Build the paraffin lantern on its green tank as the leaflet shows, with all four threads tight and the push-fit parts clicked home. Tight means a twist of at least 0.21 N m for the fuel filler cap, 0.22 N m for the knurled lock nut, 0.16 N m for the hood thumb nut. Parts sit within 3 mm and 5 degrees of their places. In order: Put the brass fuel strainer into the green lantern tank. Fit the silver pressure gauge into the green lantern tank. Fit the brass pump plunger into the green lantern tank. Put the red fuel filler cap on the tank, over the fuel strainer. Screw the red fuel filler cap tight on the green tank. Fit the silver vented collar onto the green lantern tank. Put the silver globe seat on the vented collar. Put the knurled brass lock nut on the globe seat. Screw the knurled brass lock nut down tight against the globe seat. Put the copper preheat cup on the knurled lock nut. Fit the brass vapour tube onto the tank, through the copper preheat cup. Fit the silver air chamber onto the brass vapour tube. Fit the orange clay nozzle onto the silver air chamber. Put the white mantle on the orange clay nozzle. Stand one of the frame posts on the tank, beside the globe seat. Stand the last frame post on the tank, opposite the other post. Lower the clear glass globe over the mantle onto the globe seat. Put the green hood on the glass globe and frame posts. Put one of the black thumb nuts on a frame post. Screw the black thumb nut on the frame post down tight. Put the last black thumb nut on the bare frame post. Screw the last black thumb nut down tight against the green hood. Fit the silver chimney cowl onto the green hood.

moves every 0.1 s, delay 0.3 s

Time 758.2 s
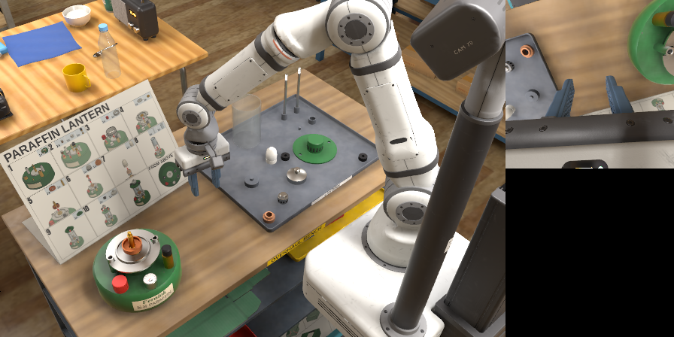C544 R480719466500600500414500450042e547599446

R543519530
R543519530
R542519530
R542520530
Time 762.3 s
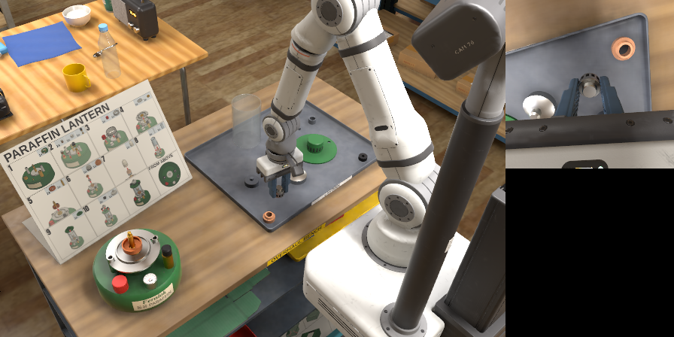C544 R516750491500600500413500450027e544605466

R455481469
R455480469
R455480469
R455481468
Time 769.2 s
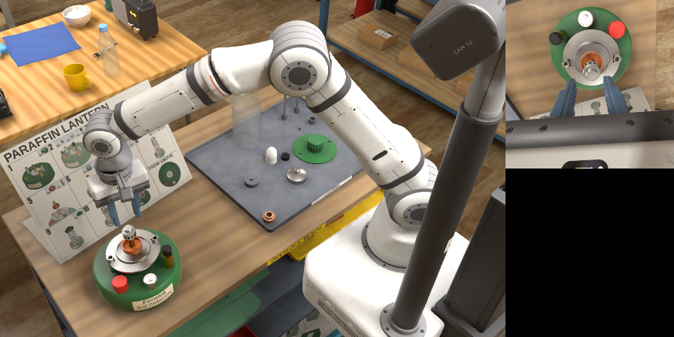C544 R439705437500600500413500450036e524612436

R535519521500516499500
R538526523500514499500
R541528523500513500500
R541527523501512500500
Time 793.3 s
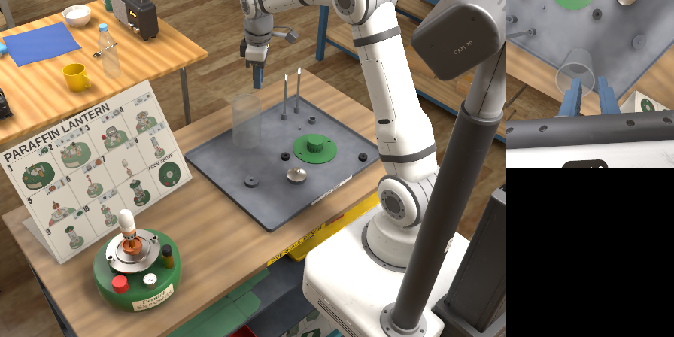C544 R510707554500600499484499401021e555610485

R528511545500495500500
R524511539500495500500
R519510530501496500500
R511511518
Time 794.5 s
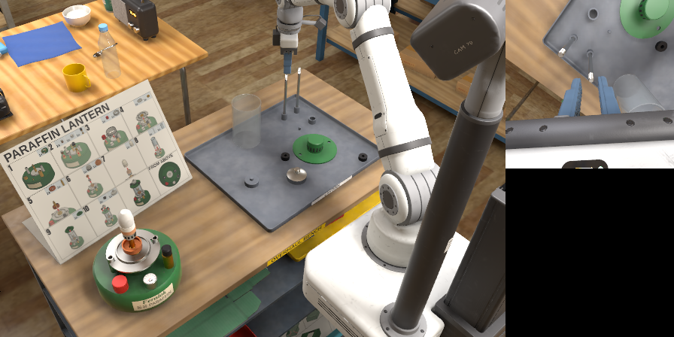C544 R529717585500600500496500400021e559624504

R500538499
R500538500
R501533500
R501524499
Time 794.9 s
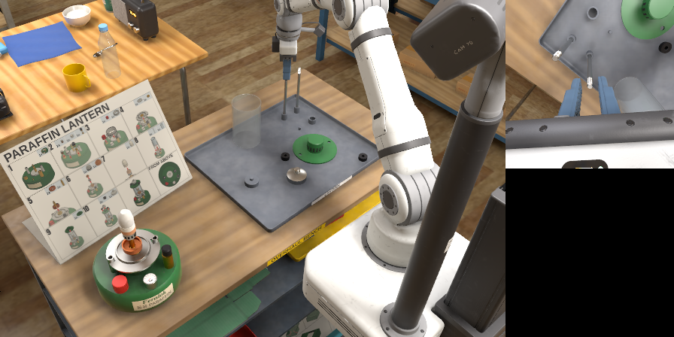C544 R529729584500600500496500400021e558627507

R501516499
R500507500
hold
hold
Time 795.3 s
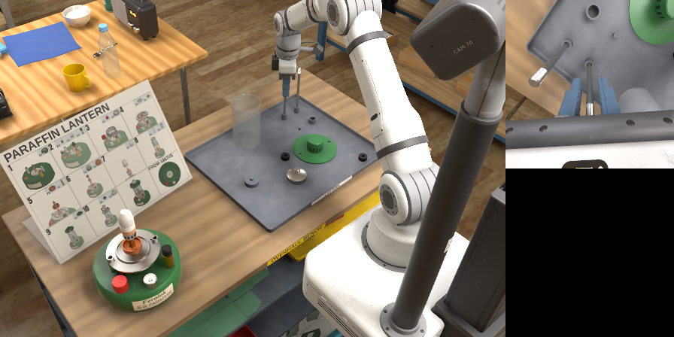C544 R529740584500600500496500400021e557632510

R500499500500500500478
hold
hold
hold
hold
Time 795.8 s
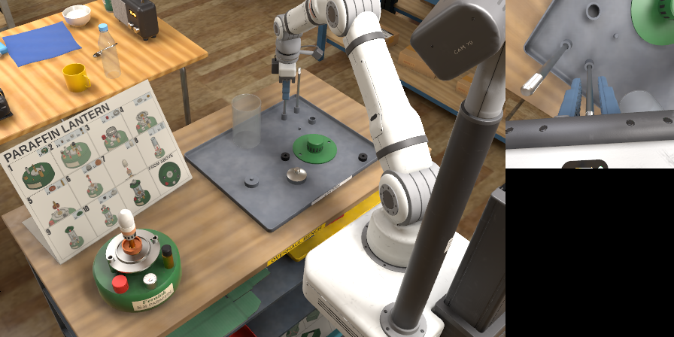C544 R529741584500600500496500400019e556632511

hold
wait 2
R500489500
R500477500
R500464499
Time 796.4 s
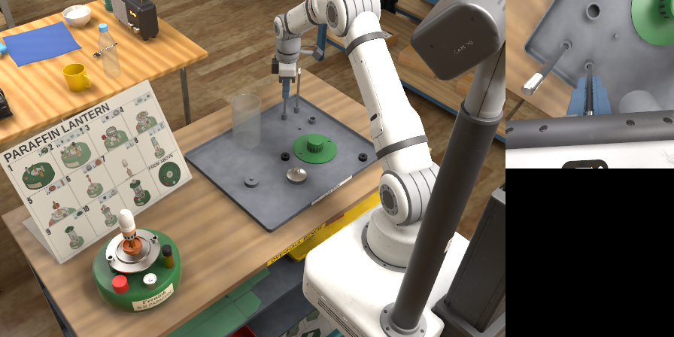C544 R529741584500600500496500400007e556632511

R499456498
R496449494
R492447488
R485452477
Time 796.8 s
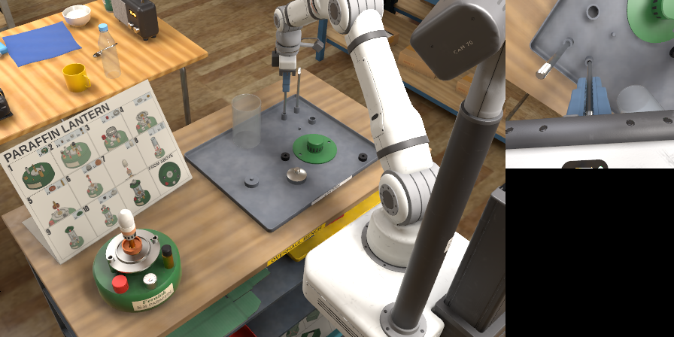C544 R529727584500600500496500400007e558626506

R479461467
R473472459
R470481455
R469487453
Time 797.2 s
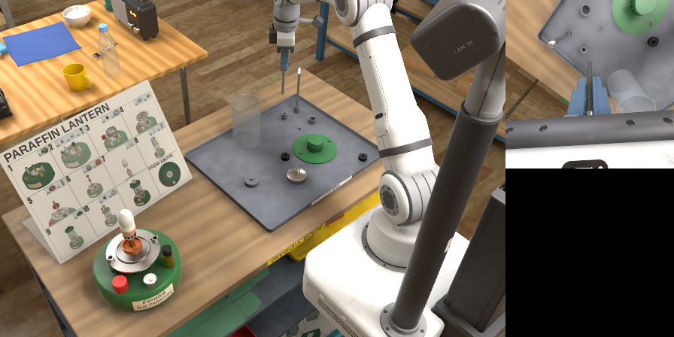C544 R524710577500600500496500400007e558616495

R469488452
R469489452
R469489452499501500500
R469489453
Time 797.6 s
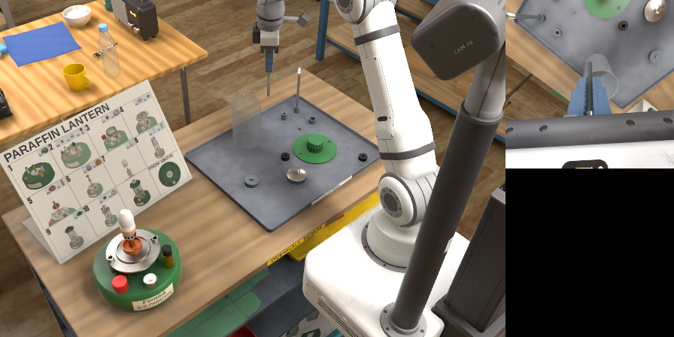C544 R510701556500600501496501400007e555608482

R469489453
R469489452
R468489452
R468489452
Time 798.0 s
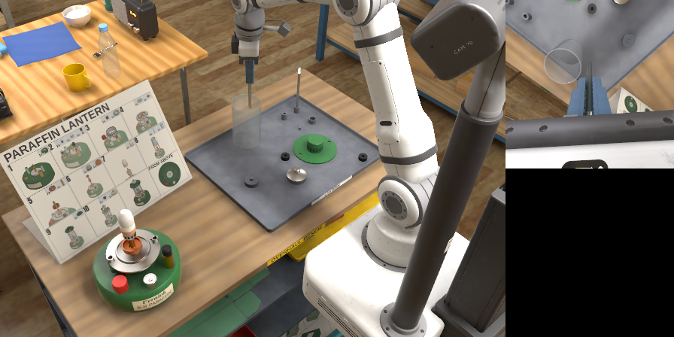C544 R498697539500600500495500400007e553604471

R469489453500500500500
R469489453
R469488453
R468488453
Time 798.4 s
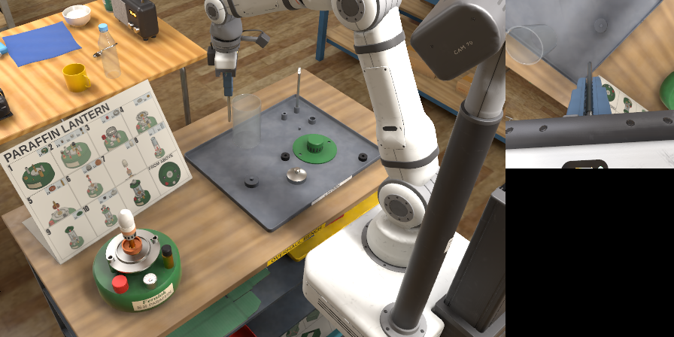C544 R483692516501600500495500400007e551601462

R468489453
R469490452
R469489452
R469489453
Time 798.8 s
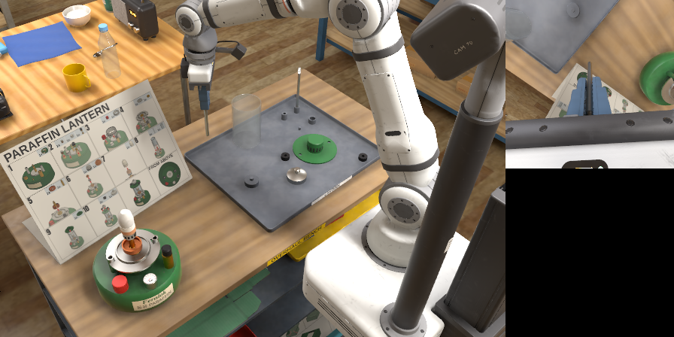C544 R470687496501600500495500400007e548600454

R468489453
R468489453
R469489452
R469489452500501500500
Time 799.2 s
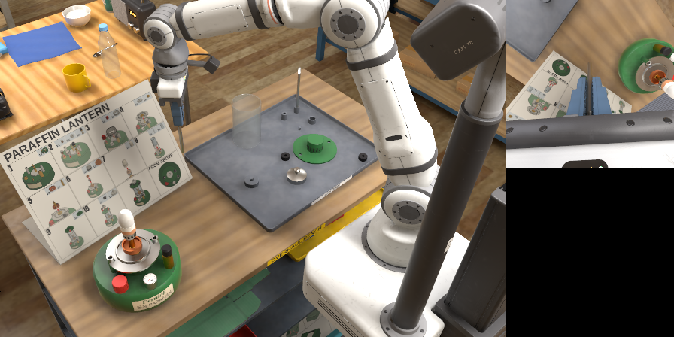C544 R458684479501600500495500400007e542602449

R468489453
R468490453
R469491453
R469495452
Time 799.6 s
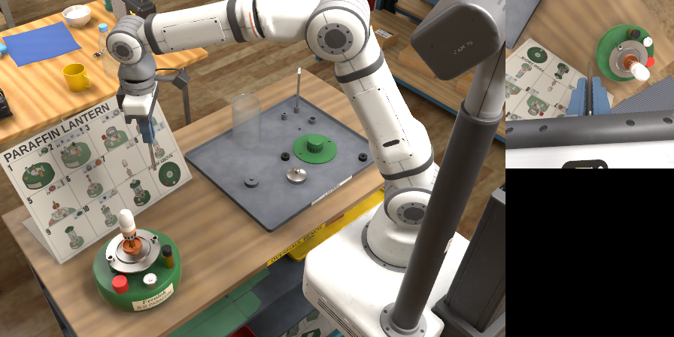C544 R445679459501600501494501400007e534606443

R469503454
R474520461
R480537470
R489549482
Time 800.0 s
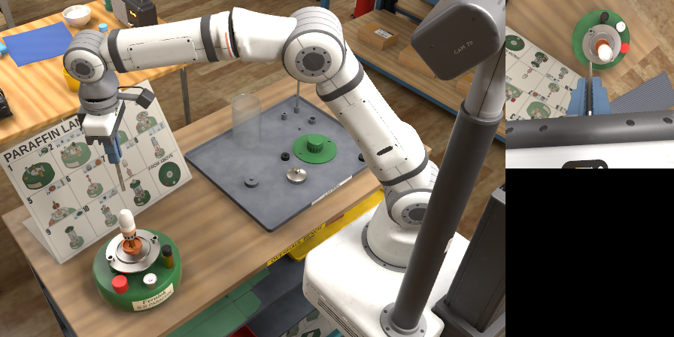C544 R430677437501600500494501400007e522613436

R496554493
R500549499
R501540501
R501529500
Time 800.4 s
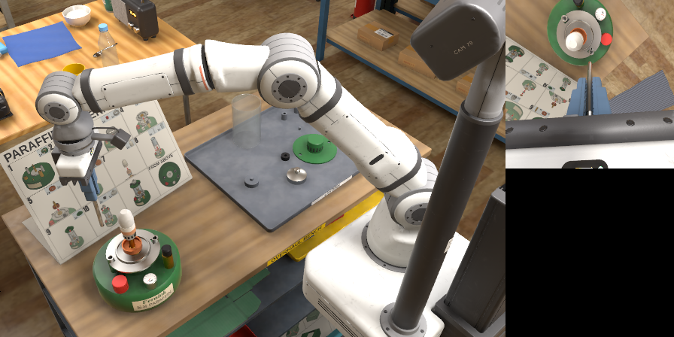C544 R424695428501600500494500400007e515619432

R500520500
R500509500
hold
hold
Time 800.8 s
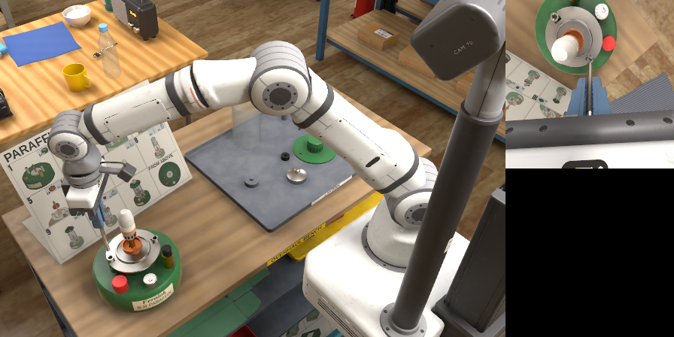C544 R424709428501600500494500400007e513622432

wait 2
R500501500
R500503500
R500505500
R500506500
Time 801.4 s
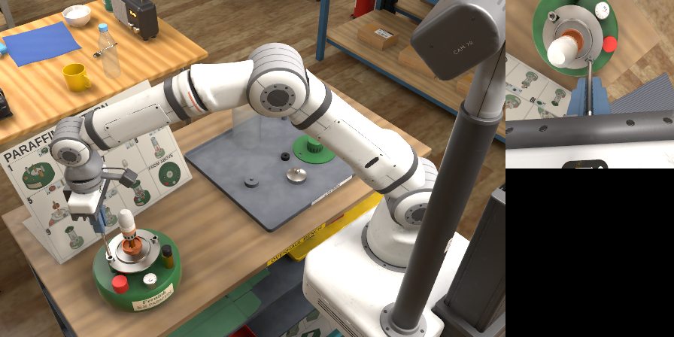C544 R424710428500600500494500400007e512622432

R500505500
R500505500
R500505500
R500505500
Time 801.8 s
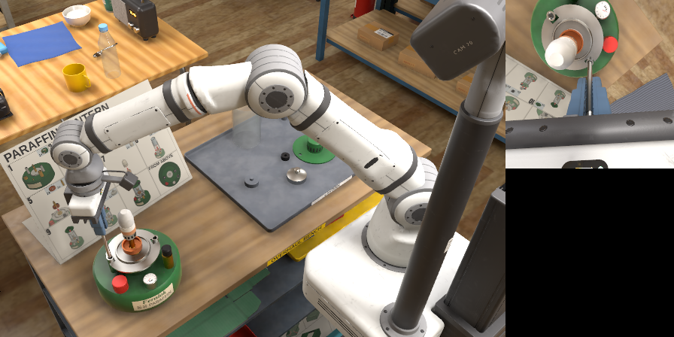C544 R424712428500600500494500400007e512623432

R500505500
R500505500
R500505500
R500505500
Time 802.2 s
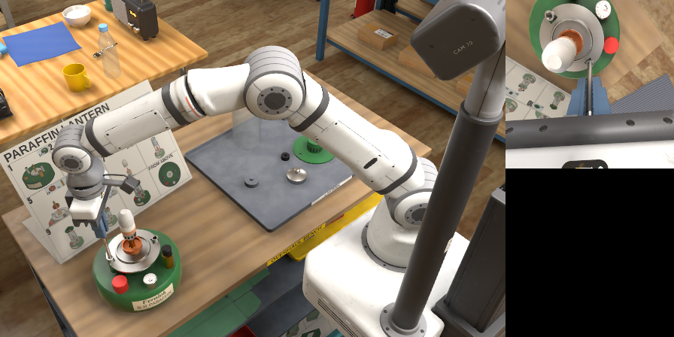C544 R424715428500600500494500400007e511623432

R500505500
R500505500
R500505500
R500507500
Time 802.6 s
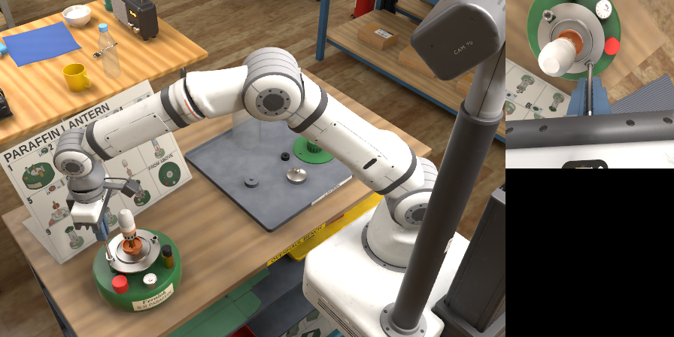C544 R424717428500600500494500400007e510624432

R500510500
R500512500
R499513501
R499516501
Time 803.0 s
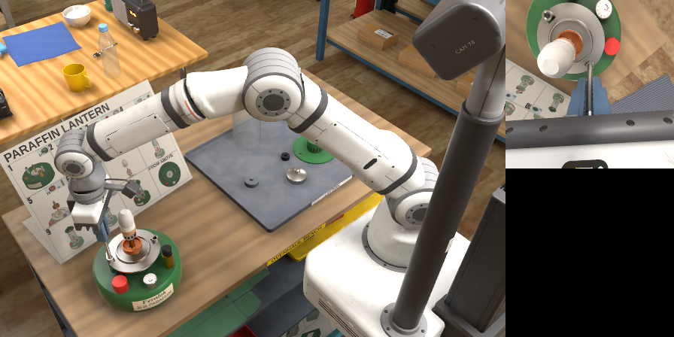C544 R424717428500600500494500400007e510624432

R498501500
hold
R499500500
hold
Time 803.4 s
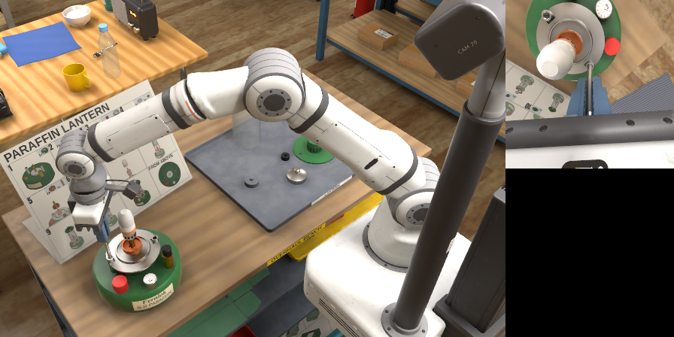C544 R424717428500600500494500400007e510624432

hold
hold
R499498500
R499497500
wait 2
R500500500500500500500
hold
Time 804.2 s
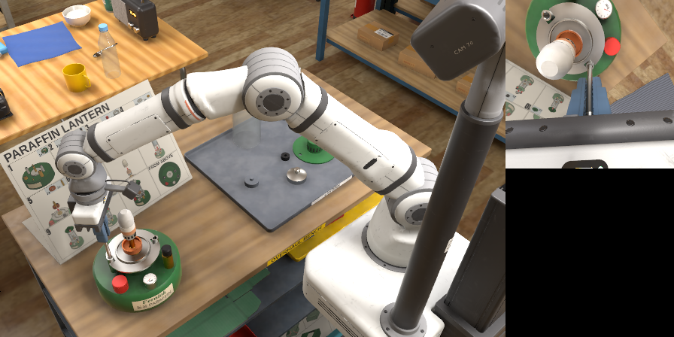C544 R424717428500600500494500400007e511624432

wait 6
R500500500500500500510
R500500500500500500509
hold
hold
hold
hold
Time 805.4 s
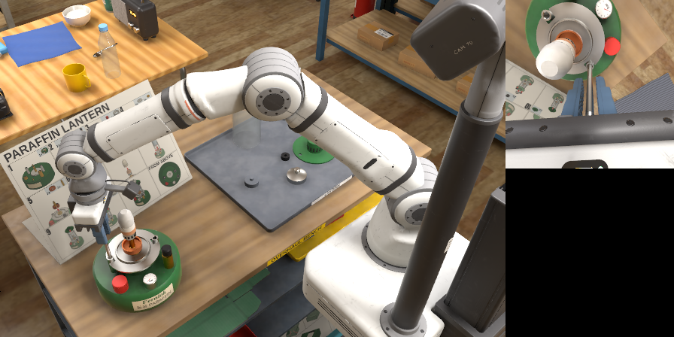C544 R424717428500600500494500400016e511624432

R500488500
R499474500
R500461500
R500455500
R500449501500500499500
R500444502
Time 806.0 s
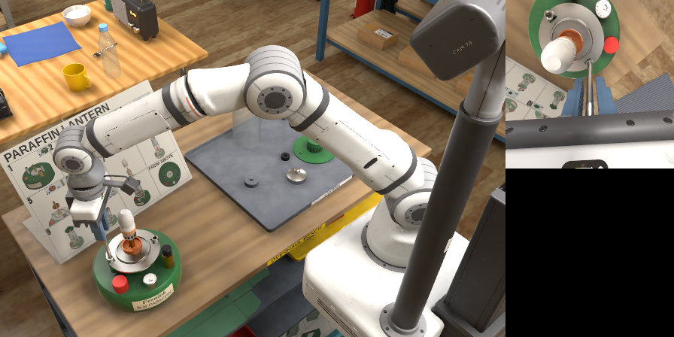C544 R424708428499600500494500400016e513621432

R503444505
R508447512500500500506
R518460525
R526474537
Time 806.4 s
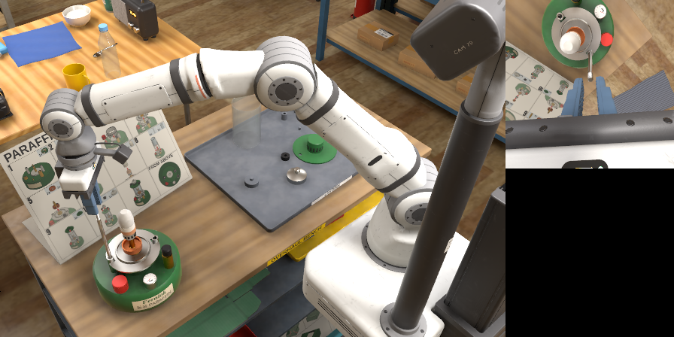C544 R424689429500600500494500400016e517618432

R531492544500501500500
R532503546
R532510547
R532511547
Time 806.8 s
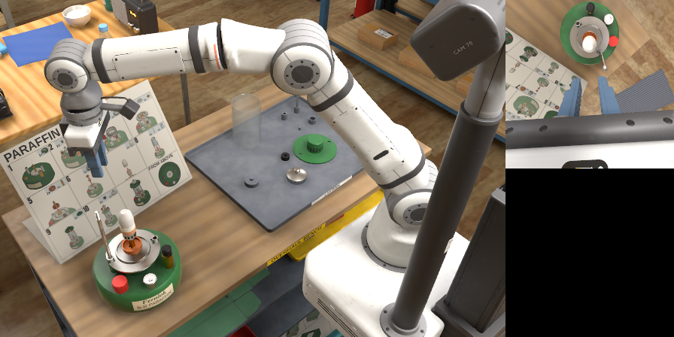C544 R432674440500600500494500400022e527610438

R533512547500501499500
R533512546
R532512546
R532511546
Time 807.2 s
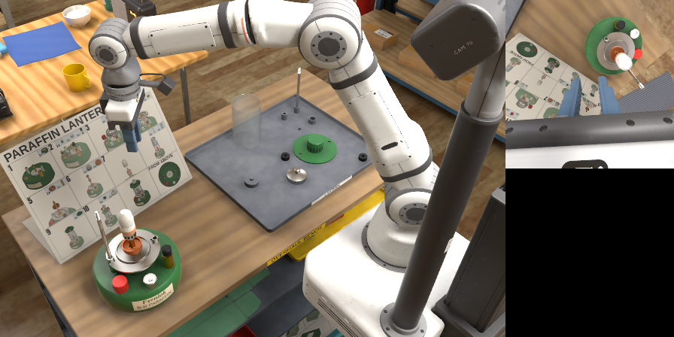C544 R448679462500600500493500400022e538604444

R532511547
R533511547500501500500
R533512546
R532512546
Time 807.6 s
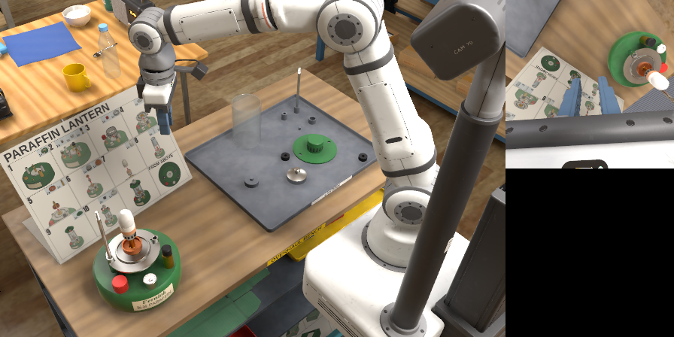C544 R461684482500600500492500400022e545601450

R532511546
R532511547
R532511547501501500500
R532512546
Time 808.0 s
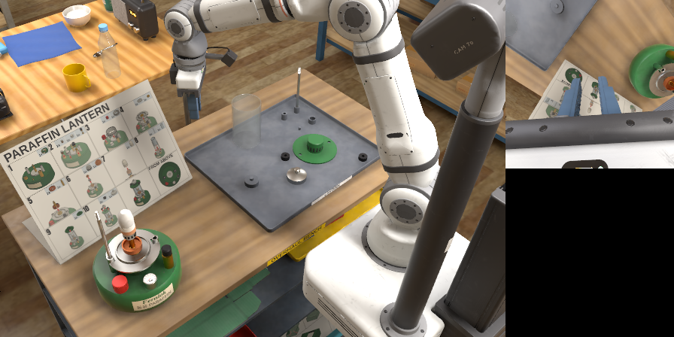C544 R473688499500600499492499400022e550600456

R532512546
R532512547
R532512547
R532511546
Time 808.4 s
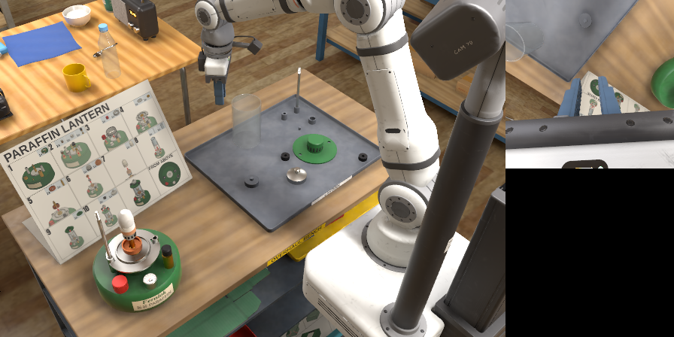C544 R489694521500600500491500400022e553601463

R532511546500501500500
R532511547
R532512547
R532512546
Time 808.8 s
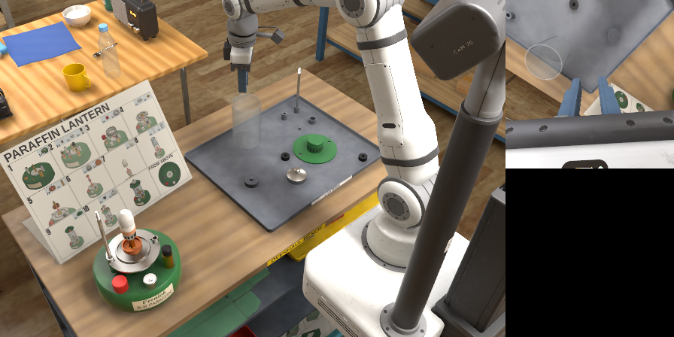C544 R501698538500600499491499400022e555604473

R532512546501501500500
R532512546
R532512547
R532512547
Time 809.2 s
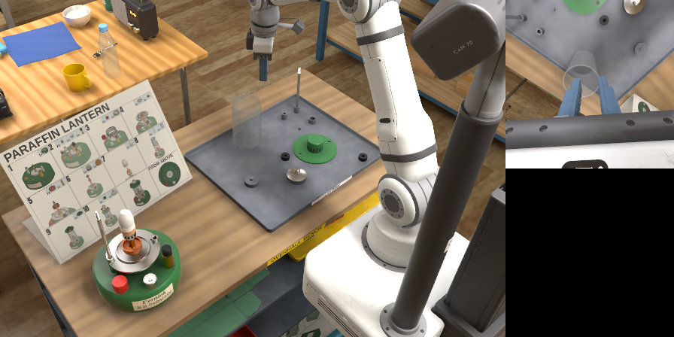C544 R514703557500600499490499401022e557609485

R533512547
R532511545
R527511539501501500500
R521511531
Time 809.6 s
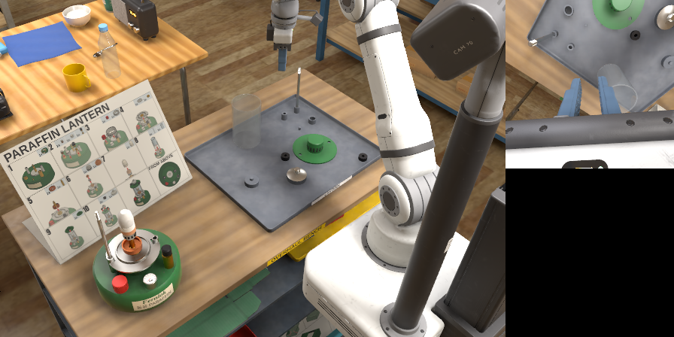C544 R530709580500600499489499401022e561618498

R513512519
R506513508
R501509501
hold
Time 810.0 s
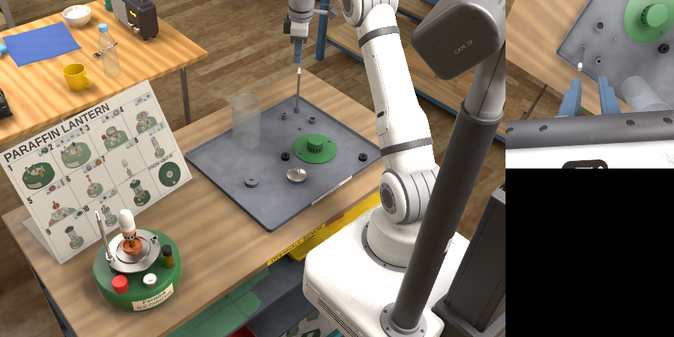C544 R539713592500600500488500401022e564626508

hold
R500499500
hold
hold
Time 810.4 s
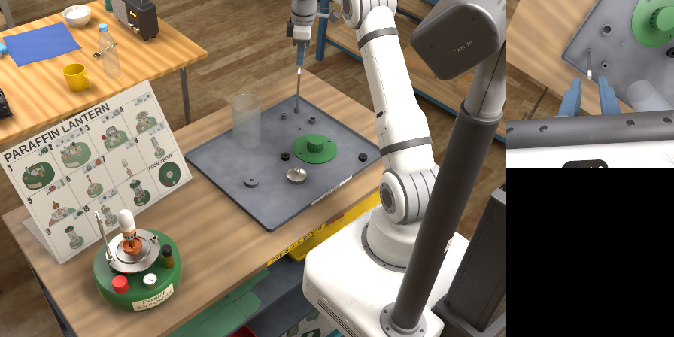C544 R540716593500600500488500401022e564627508

R500509500
R500520500
R501533500
R501539501
R501540500
R500534500500500500500
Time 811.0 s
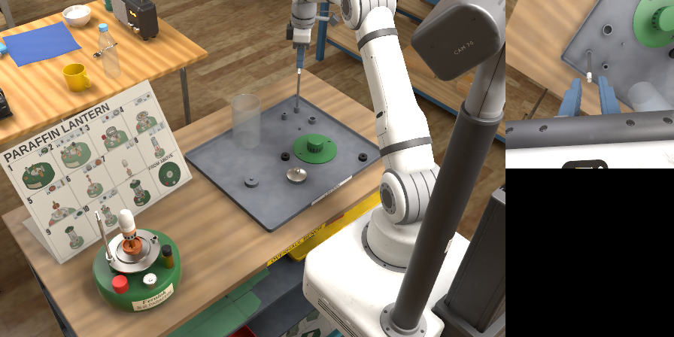C544 R540723593500600500488500401022e563629510

R500525499
R500516499
R500508500
R500502500
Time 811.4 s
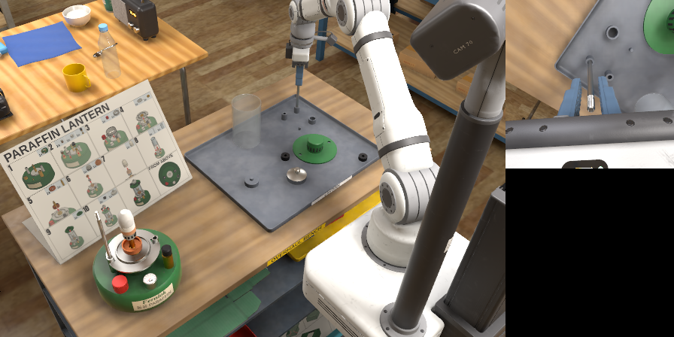C544 R540737593500600500488500401022e562635515

hold
R500499500500500500478
hold
hold
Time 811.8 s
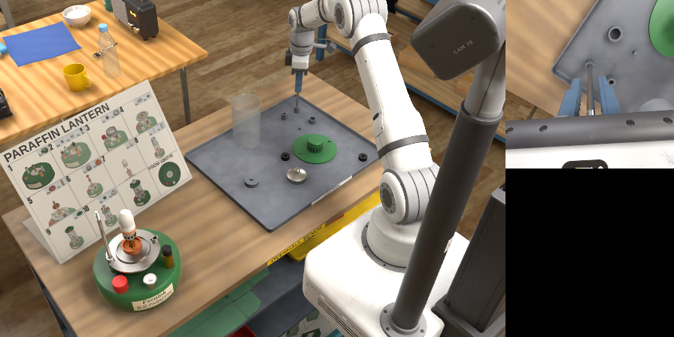C544 R540740593500600500488500401022e562636515

hold
hold
hold
hold
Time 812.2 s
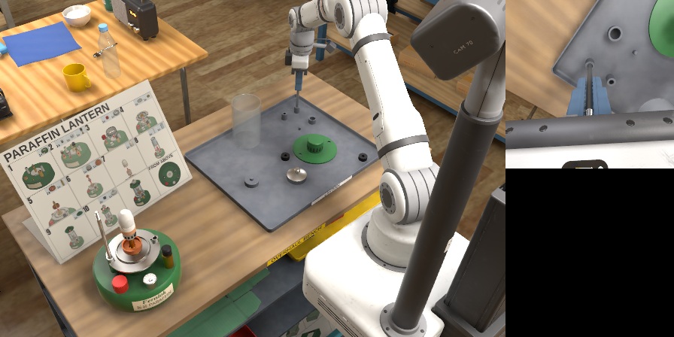C544 R540740594500600500488500401007e562636515

hold
R500489499
R500477499
R500464500
R500457499
R496450494
R492449487
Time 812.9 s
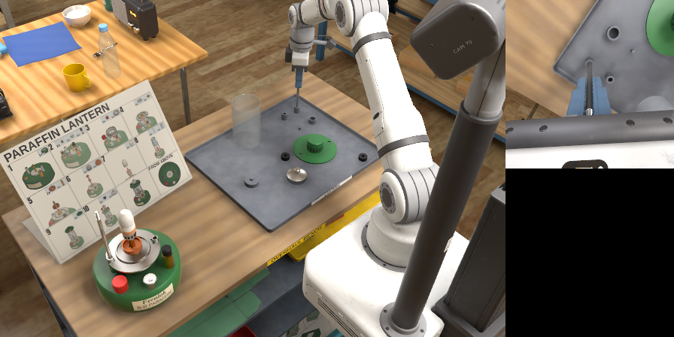C544 R540734593500600500488500401007e562632513

R485456475
R478467464
R474480456
R472490452
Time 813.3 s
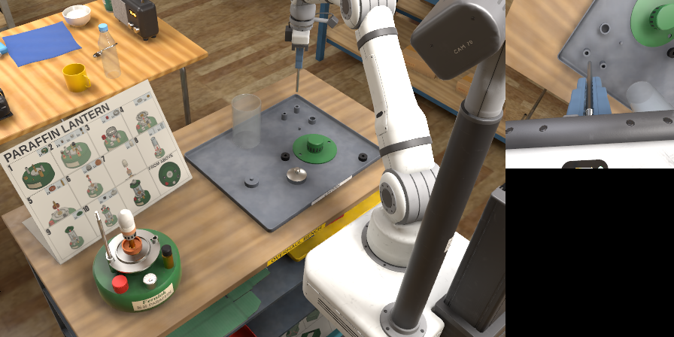C544 R536712588500600500488500401007e563622504

R471497451499501500500
R470499451
R470499451
R471499451
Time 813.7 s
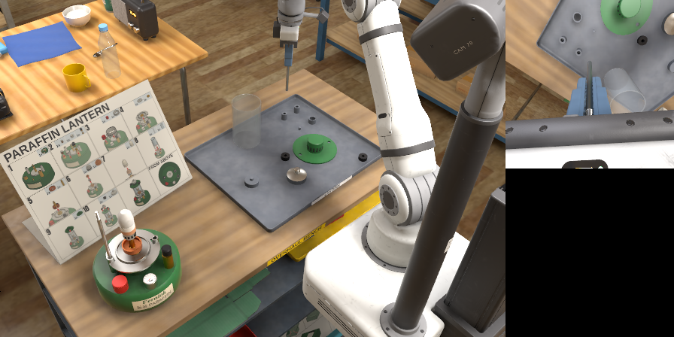C544 R526706571500600500488500401007e560612490

R471498451
R471498451
R471499451
R471499451500501500500
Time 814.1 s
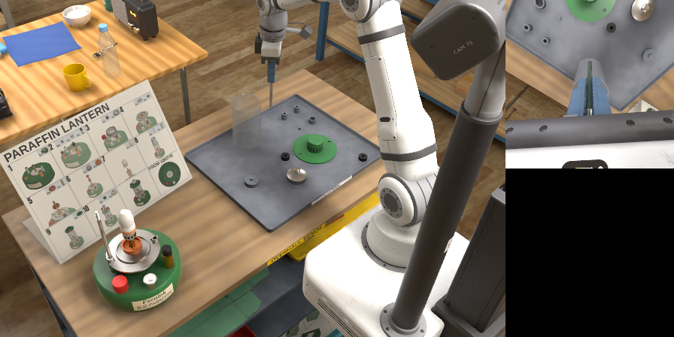C544 R512706548500600500487500401007e557606478

R471499451
R471499451
R471499451499500500500
R471498452
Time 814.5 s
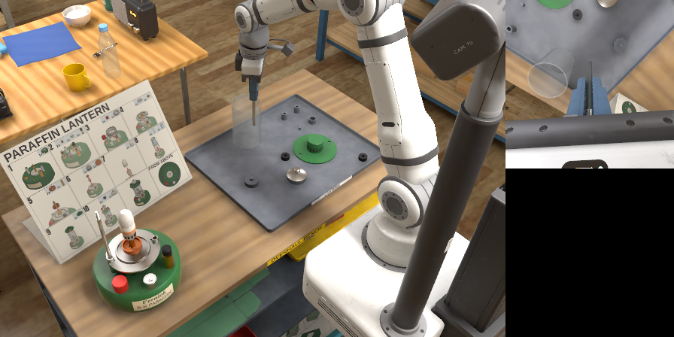C544 R499706528500600501486501401007e554602467

R471498451
R471499451
R471499452
R470499452
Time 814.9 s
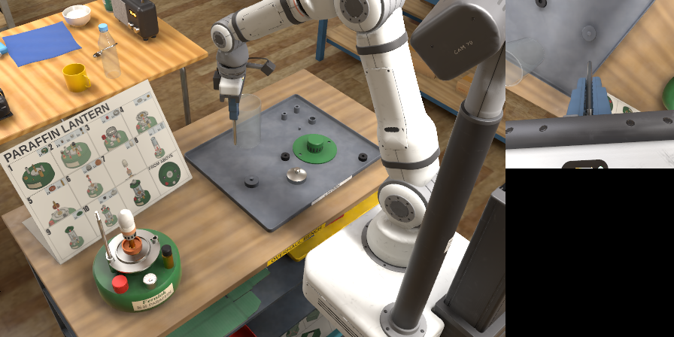C544 R489706510501600500486500401007e552600459

R470499452500501500500
R470499451
R471499451
R471499451
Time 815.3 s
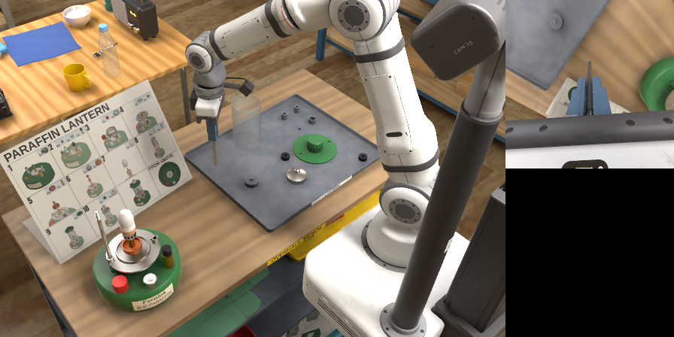C544 R475705487501600500486500401007e547600452

R471499452
R470498452
R470499452
R471499452
